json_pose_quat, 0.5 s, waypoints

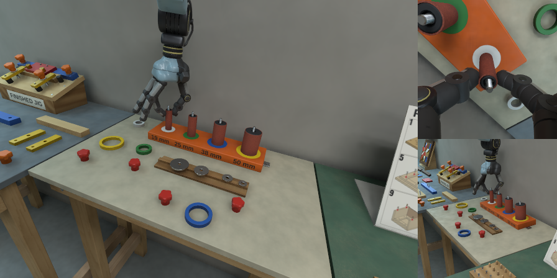R 709 -203 102, -2 3 -100, -57 82 4, 18, tips 0 -21 175, 30 95 176, 0 20 178, -30 103 174. Camera 49 -370 384, 87 2 -49, 9 -99 12
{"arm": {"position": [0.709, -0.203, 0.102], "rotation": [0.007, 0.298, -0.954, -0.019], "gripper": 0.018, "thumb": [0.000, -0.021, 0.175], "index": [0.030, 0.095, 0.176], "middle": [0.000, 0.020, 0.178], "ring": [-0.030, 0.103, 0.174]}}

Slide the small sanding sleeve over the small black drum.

{"arm": {"rotation": [0.011, 0.298, -0.954, -0.019], "gripper": 0.027, "thumb": [0.000, -0.027, 0.175], "index": [0.030, 0.101, 0.173], "middle": [0.000, 0.024, 0.178], "ring": [-0.030, 0.102, 0.174]}}
